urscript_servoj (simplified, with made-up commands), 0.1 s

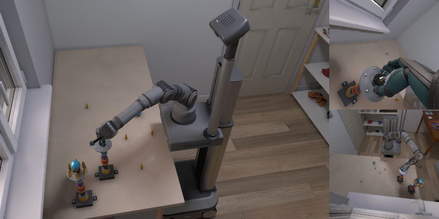R joints -41 45 -10 57 -27 91 111, 520 205 277, 0 0 -100, 25 -97 0, 38, tips 13 14 104, 20 65 105, 5 65 106. Torso joints 574. Base. Camera 467 1190 1453, -17 -69 -70, -98 19 5
servoj([-0.7180, 0.7888, -0.1804, 0.9950, -0.4766, 1.5890, 1.9419])
rq_move(135)
set_thumb([0.013, 0.014, 0.104])
set_index([0.020, 0.065, 0.105])
set_middle([0.005, 0.065, 0.106])
set_torso([0.574])
set_base([0.000, 0.000, 0.0000])

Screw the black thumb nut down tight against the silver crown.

servoj([-0.7295, 0.6731, -0.1621, 1.1849, -0.5458, 1.4036, 1.8159])
rq_move(132)
set_middle([0.005, 0.066, 0.105])
set_base([0.000, 0.000, -0.0002])
